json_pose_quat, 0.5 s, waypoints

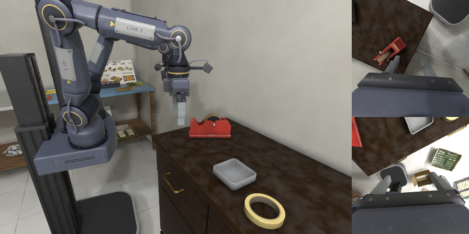R 370 -439 232, 0 0 -100, -21 -98 0, 110. L 482 -107 203, 16 -14 -98, -44 88 -20, 58. Base. Camera 171 -972 457, 31 87 -38, 94 -34 0
{"right": {"position": [0.370, -0.439, 0.232], "rotation": [0.002, 0.994, -0.106, -0.002], "gripper": 0.110}, "left": {"position": [0.482, -0.107, 0.203], "rotation": [0.060, -0.233, 0.967, -0.087], "gripper": 0.058}, "base": [0.000, 0.000, 0.000]}

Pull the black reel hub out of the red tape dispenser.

{"right": {"position": [0.446, -0.424, 0.266], "rotation": [0.000, 0.974, -0.226, -0.002]}, "left": {"position": [0.604, -0.164, 0.162], "rotation": [0.125, -0.476, 0.851, -0.182], "gripper": 0.030}}
